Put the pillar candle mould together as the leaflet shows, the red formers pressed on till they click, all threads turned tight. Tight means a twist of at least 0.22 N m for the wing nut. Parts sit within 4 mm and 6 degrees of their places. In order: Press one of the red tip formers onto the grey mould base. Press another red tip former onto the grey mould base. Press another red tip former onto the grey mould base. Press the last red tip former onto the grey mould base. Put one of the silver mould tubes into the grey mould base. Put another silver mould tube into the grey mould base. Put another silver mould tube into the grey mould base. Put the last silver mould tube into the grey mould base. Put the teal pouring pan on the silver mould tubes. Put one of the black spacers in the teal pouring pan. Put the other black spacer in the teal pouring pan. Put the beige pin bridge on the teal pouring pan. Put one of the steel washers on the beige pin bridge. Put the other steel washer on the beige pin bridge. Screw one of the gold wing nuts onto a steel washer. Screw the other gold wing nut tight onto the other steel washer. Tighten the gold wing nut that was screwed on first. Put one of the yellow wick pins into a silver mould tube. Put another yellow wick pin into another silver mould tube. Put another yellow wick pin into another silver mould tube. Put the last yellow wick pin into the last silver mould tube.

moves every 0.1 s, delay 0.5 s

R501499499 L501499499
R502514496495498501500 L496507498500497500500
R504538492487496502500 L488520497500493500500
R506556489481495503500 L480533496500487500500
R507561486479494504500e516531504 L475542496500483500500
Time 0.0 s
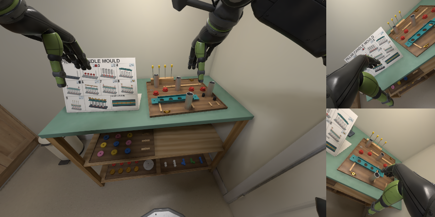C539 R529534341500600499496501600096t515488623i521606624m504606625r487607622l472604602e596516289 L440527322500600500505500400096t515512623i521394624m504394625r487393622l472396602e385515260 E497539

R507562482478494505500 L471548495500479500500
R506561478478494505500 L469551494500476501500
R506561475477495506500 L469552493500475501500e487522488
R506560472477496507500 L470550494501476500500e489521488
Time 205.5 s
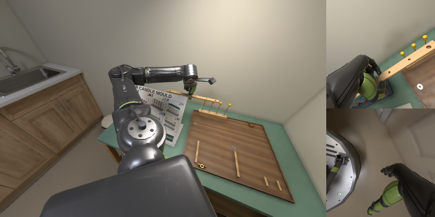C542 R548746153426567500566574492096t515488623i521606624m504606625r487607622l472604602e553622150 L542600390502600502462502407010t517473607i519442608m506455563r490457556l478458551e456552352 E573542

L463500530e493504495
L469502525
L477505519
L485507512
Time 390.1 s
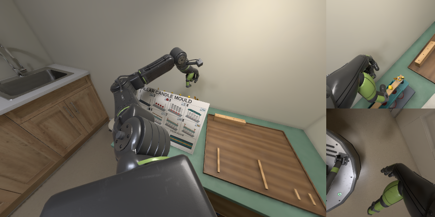C542 R549746153426567500567574492096t515488623i521606624m504606625r487607622l472604602e553622151 L547584397516599495432507427027t516482606i516424608m506456574r490460566l479461559e457565351 E573542

hold
hold
hold
hold
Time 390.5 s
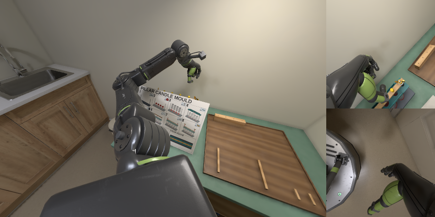C542 R549746153426567500567574492096t515488623i521606624m504606625r487607622l472604602e553622151 L548578397516599494432507427027t516482606i516424608m506456574r490460566l479461559e460562353 E573542

hold
hold
hold
hold
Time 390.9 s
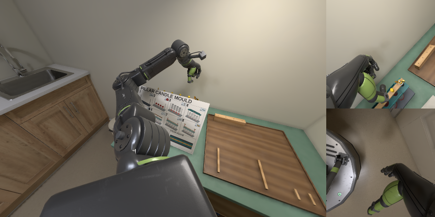C542 R549746153426567500567574492096t515488623i521606624m504606625r487607622l472604602e553622151 L548578397516599494432507427027t516482606i516424608m506456574r490460566l479461559e460562353 E573542

hold
hold
hold
hold
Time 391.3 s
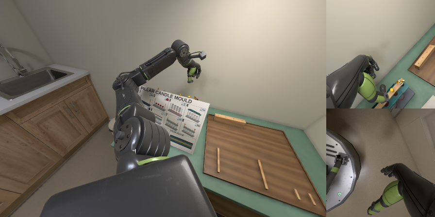C542 R549746153426567500567574492096t515488623i521606624m504606625r487607622l472604602e553622151 L548578397516599494432507427027t516482606i516424608m506456574r490460566l479461559e460562353 E573542

done
